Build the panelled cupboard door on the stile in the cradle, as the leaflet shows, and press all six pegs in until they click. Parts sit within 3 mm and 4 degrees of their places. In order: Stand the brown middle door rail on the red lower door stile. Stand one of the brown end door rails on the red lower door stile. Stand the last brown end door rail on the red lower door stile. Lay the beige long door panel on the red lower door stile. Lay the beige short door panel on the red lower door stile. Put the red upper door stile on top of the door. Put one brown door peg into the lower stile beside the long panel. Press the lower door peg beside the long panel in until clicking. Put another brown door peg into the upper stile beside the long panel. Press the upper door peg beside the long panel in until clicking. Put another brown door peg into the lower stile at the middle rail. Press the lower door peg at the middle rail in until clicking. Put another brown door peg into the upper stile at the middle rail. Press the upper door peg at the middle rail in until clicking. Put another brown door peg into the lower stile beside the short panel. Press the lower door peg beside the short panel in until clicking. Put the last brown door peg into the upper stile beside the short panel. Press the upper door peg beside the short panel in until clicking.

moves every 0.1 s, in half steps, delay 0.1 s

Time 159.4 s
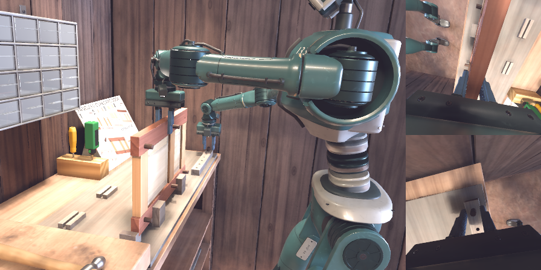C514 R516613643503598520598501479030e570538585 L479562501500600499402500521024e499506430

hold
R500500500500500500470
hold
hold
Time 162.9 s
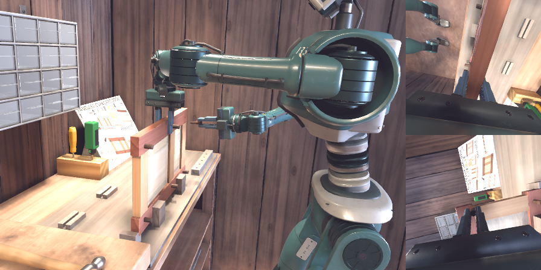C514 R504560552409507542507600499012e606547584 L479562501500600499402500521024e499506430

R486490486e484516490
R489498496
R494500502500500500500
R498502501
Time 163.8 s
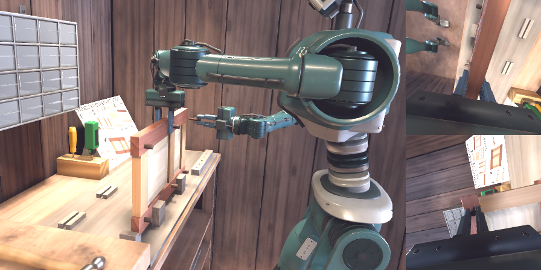C514 R502557548409499541500600501012e603552581 L479562501500600499402500521024e499506430

R473498505
R474500506
R483500504
hold
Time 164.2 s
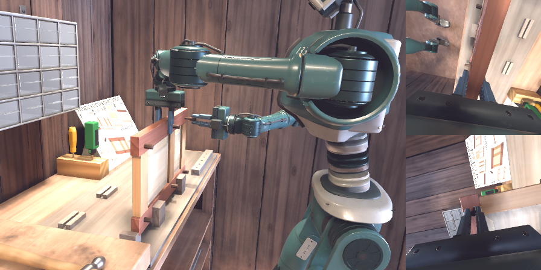C514 R498557549409499541500600501012e601554580 L479562501500600499402500521024e499506430

hold
hold
R491500502
R483500504
R477500504
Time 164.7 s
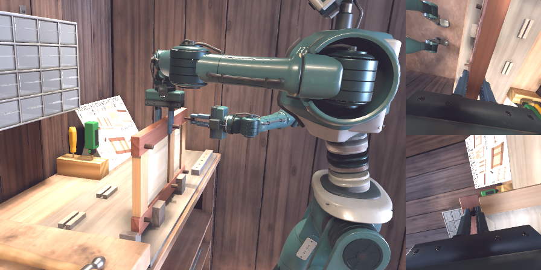C514 R496557549409499541500600501012e600555580 L479562501500600500402500520024e499506430

R477500504500500500512
hold
hold
hold
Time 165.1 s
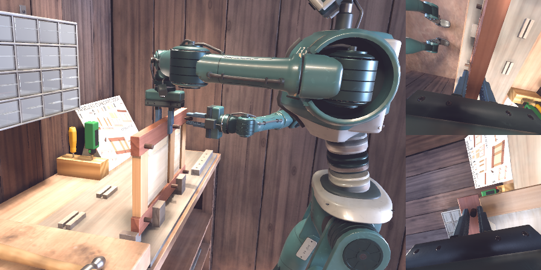C514 R493557549409499541499600500024e598556579 L479562501500600499402500521024e499506430

R500500500
hold
hold
R526502494
R549502487500500500476
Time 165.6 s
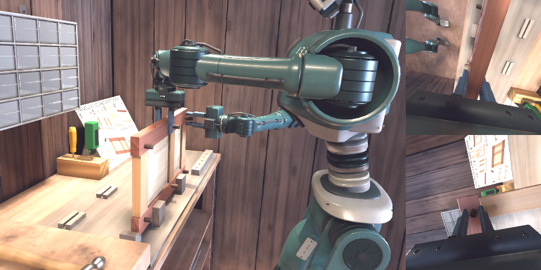C514 R493557549409499541499600500024e598556579 L479562501500600499402500521024e499506430

R539502490
R513500497
hold
hold
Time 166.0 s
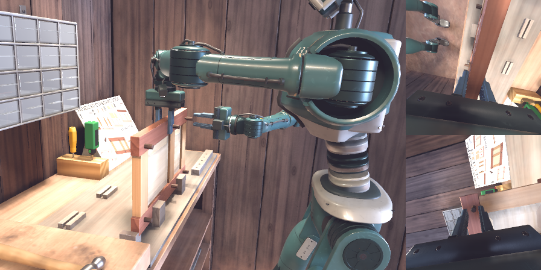C514 R500557548409499541500600501024e602554580 L479562501500600499402500521024e499506430

hold
hold
hold
hold
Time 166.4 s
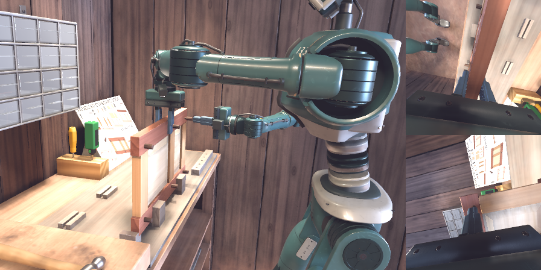C514 R500557548409499541500600501000e602554580 L479562501500600499402500521024e499506430

hold
R490500503
R478500505
R474500506
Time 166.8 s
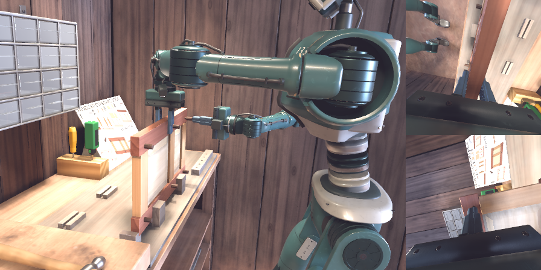C514 R498557548409499541500600501000e601554580 L479562501500600499402500520024e499506430

R473500505
R468500509500502500500
R468500512
R472500511
